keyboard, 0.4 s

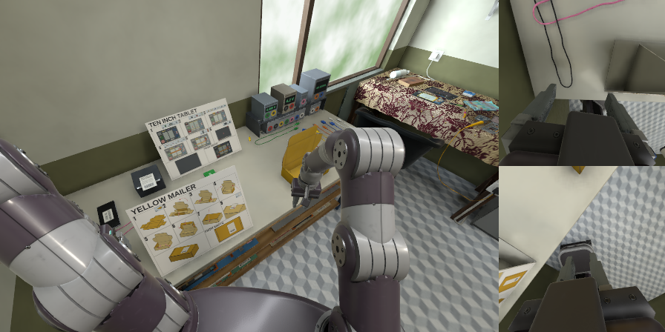R 196 664 438, -2 100 0, 99 2 -10, 30. L -421 626 228, -1 100 -1, 91 2 42, 94. Base. Camera 790, 0 72 69, 100 0 0

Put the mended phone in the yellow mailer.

L> a58 f41 w63 i6 q3 j2
